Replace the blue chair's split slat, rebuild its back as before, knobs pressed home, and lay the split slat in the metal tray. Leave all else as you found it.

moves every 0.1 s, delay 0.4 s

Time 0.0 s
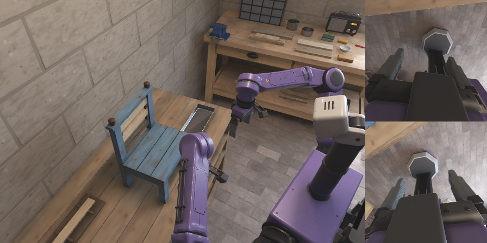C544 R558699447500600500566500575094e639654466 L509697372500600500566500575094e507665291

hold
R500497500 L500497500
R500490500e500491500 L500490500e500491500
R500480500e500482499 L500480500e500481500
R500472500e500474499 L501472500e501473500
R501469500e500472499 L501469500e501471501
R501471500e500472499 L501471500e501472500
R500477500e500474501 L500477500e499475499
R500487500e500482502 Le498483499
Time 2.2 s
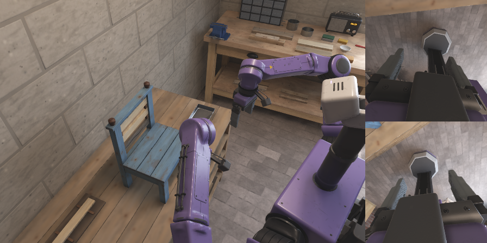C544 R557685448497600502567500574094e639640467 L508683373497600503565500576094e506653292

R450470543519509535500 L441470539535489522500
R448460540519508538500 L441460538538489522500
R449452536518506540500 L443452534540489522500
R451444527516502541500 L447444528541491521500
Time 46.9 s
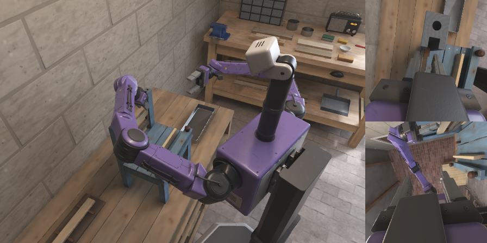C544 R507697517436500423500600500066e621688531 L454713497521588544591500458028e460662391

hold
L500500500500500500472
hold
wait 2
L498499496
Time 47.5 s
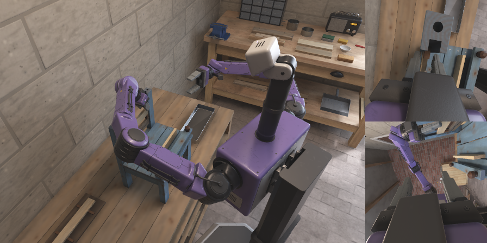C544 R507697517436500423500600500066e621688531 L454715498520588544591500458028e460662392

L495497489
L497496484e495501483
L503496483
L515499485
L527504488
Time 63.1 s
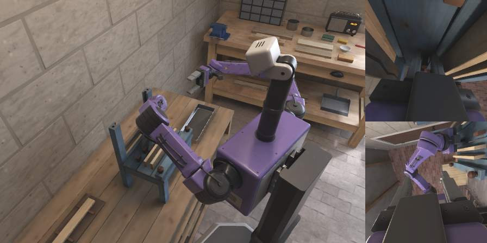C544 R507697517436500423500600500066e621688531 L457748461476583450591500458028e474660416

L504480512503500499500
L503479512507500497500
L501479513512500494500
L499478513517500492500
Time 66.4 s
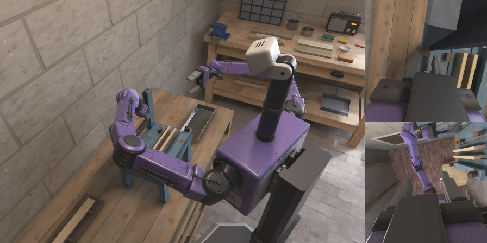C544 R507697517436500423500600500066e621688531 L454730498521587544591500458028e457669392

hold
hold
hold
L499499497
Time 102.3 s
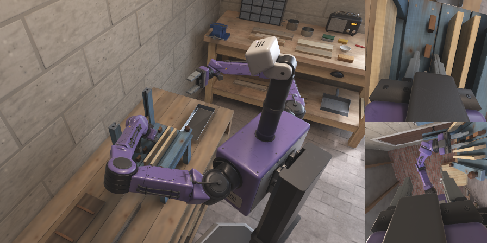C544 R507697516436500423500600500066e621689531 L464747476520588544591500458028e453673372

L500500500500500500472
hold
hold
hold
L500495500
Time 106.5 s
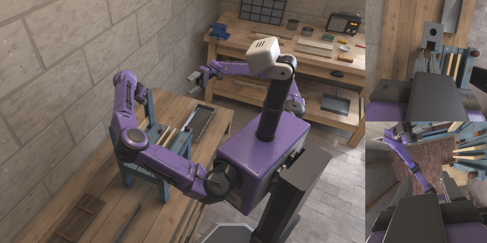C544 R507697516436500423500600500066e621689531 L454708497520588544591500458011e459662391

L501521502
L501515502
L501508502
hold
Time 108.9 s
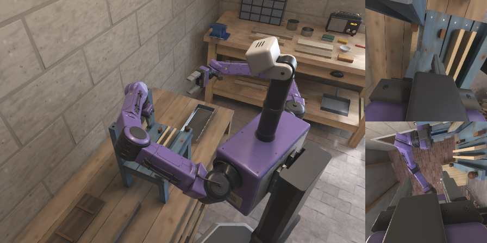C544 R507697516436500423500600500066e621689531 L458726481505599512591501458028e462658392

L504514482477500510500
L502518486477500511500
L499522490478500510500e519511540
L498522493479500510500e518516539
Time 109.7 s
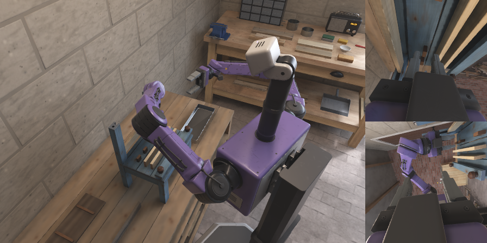C544 R507697516436500423500600500066e621689531 L460733468483592464591500458028e473652408

L500501499499500501500
hold
hold
hold
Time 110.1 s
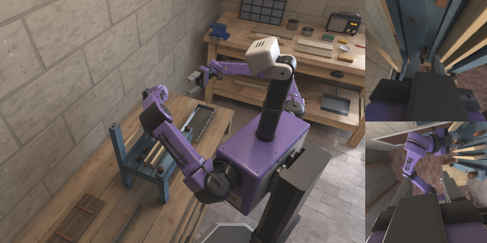C544 R507697516436500423500600500066e621689531 L460738467477584451591500458028e478657417

L498505497
L497511494
L495518489
L494521488
L494520488
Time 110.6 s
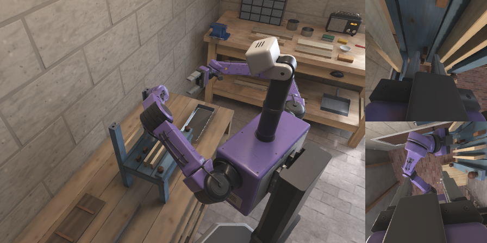C544 R507697516436500423500600500066e621689531 L460738467477584450591500458028e478658418

L495517490
L497511493500501500500
hold
hold
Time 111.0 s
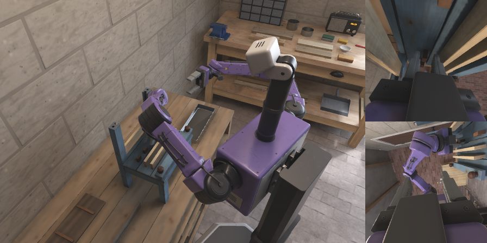C544 R507697516436500423500600500066e621689531 L459744464477584450591500458028e476659417

hold
L500500500501500500472
hold
hold
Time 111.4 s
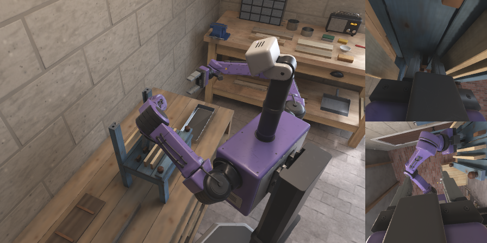C544 R507697516436500423500600500066e621689531 L458747462477584450590500457028e474660416

hold
L500498500
L499491500
L499481500e500493495
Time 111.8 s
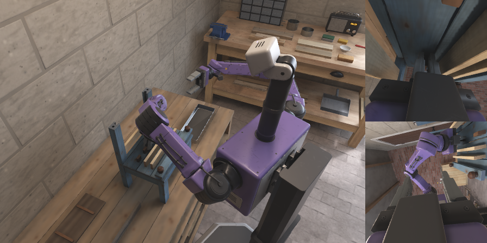C544 R507697516436500423500600500066e621689531 L457747462477584451590500457011e474660416

L496466499e501485490
L494453498e504479487
L492442497e507474486
L491436497499499500500e510473486
L491434497e512474487
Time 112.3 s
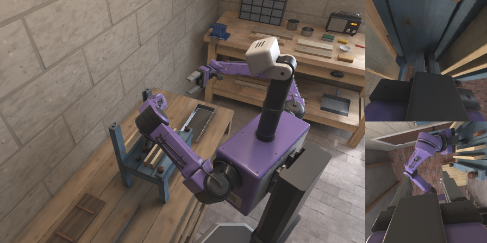C544 R507697516436500423500600500066e621689531 L457745462476584451590500457011e474659415

L490433497e513476489
L490434497e515478490
L490434497e516480492
L488437497e516483495
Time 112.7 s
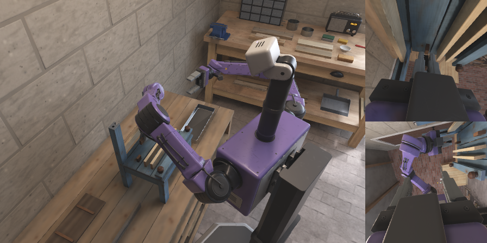C544 R507697516436500423500600500066e621689531 L455728461477584451590501457011e476651410

L486442496e514487498
L482456495
L477472494
L469487492
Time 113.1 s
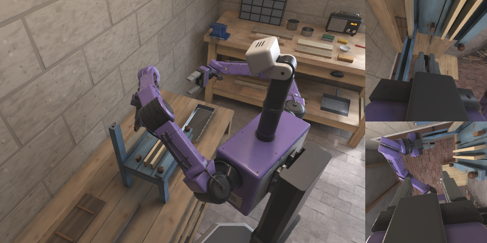C544 R507698516436500423500600500066e621689531 L452706460477584451591500458011e481643406

L464496491
L467503491
L475508493
hold
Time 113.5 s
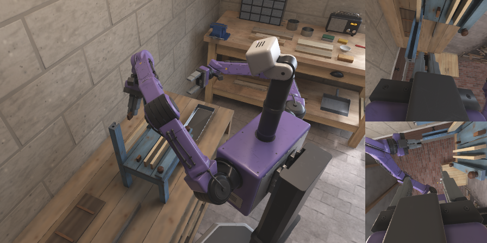C544 R507697516436500423500600500066e621689531 L445689458477584451591500458011e483640406

L495504499
hold
hold
hold
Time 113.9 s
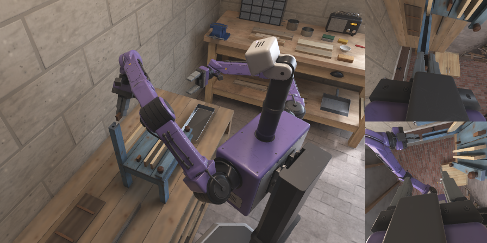C544 R507697516436500423500600500066e621689531 L435690456477584450591500458011e479643405

hold
L500503500500499500500
L500505500
L500507500
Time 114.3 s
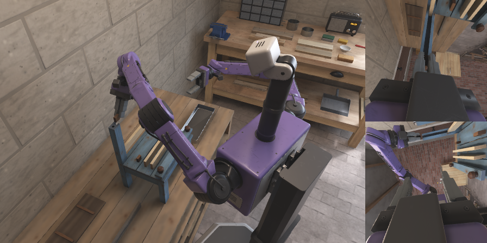C544 R507697516436500423500600500066e621689531 L435690456477584451591500458011e479644405

L500508500
L500509500
L500512500
L500517500e492506497
L500524500
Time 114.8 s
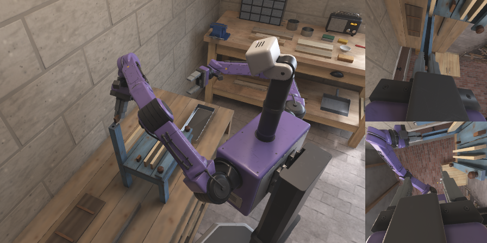C544 R507697516436500423500600500066e621689531 L434692456477584450591500459011e479644405

L500534499
L500544500
L500550500
L500552500e485519501
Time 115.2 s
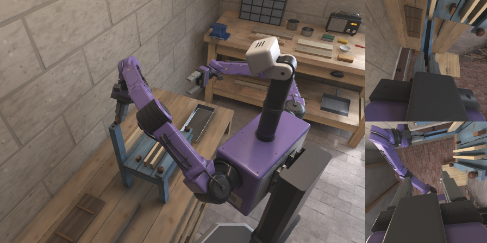C544 R507697516436500423500600500066e621689531 L434697456477584450591500459011e477646405

L500552500e485521502
L500550500e486521502
L500541499
L500532498
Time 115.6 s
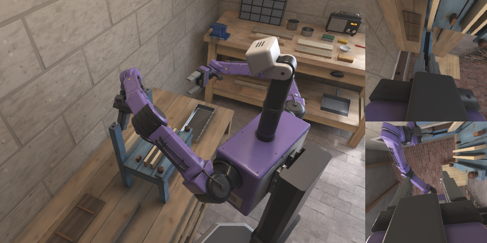C544 R507697516436500423500600500066e621689531 L434713456477583450591500459011e473650405

L500521497
L499514497
L500508498
hold
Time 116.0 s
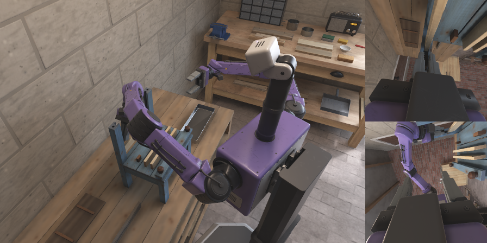C544 R507697516436500423500600500066e621689531 L434726456477584450591500459011e469656406

L500501500
hold
hold
L500501500500500500517
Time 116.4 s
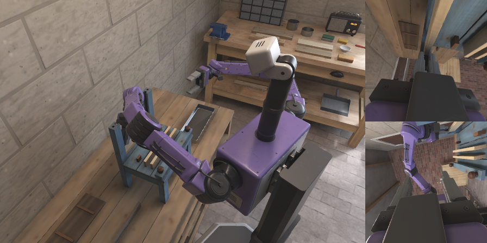C544 R507697516436500423500600500066e621689531 L434731455477584450591500459011e468658406

hold
hold
hold
L501495502
L503488506
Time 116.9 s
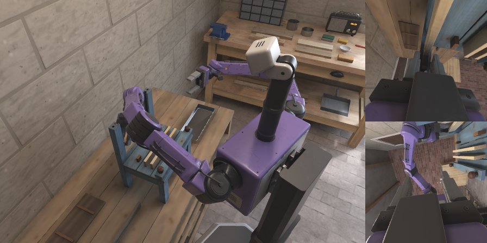C544 R507697516436500423500600500066e621689531 L434731455477584450591500459028e468658406

L508484508
L515486505501500499500
L526493498
L539501489502500499500e502484484
L551507482503500499500e501482479
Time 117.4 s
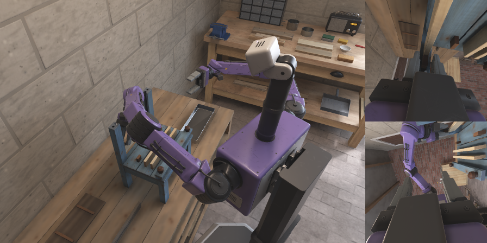C544 R507697516436500423500600500066e621689531 L434729456477584450591500459028e469657407

L558510479503500498500e502481478
L554509480503500498500e503483482
L545507484e503487487
L530505489e502492491
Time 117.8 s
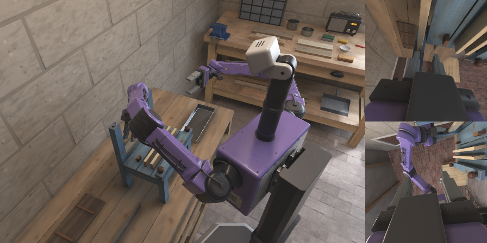C544 R507697516436500423500600500066e621689531 L442727456478584451591500458028e471653405

L516503494501500499500e501496496
hold
hold
hold
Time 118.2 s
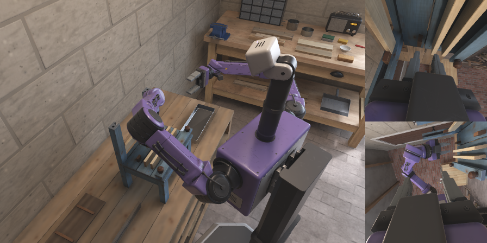C544 R507697516436500423500600500066e621689531 L459730450478586454591500458028e471647399

L501508500
L501517500
L501525499
L500528499
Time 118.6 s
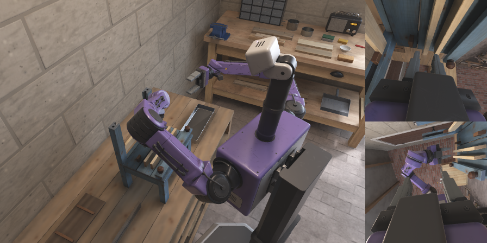C544 R507697516436500423500600500066e621689531 L463731448479587455591500458028e472646398

L500526499
L500522500e494513507
L500514500500500500500
L500507500
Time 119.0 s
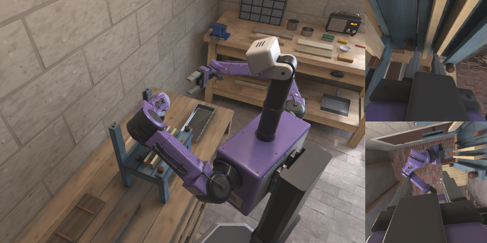C544 R507697516436500423500600500066e621689531 L463736448479587455591500458028e471649400

hold
hold
hold
L500500500500500500472
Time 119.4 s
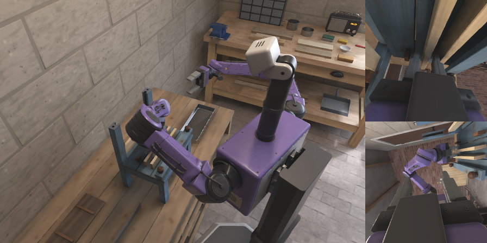C544 R507697516436500423500600500066e621689531 L463743448479587455591500458028e469652401

hold
hold
hold
L499495500
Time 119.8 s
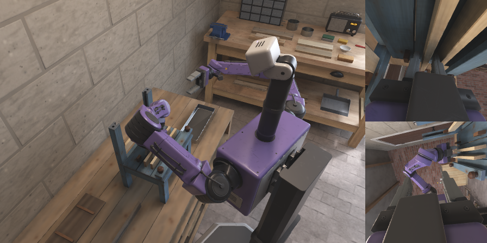C544 R507697516436500423500600500066e621689531 L463743448479587455591500458026e469652401

L498486501
L494471503
L489456505
L484443507499500500500e511481490
L481436509e513481492
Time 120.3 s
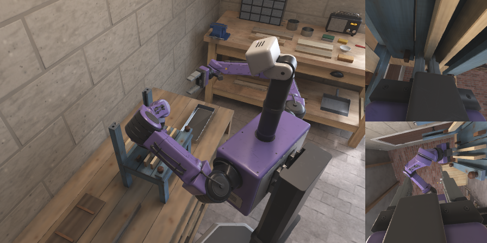C544 R507697516436500423500600500066e621689531 L463742448479587455591500458011e469652401

L479433510e514482495
L478432510499500501500e516483498
L478432510e517484502
L479432510e518486506
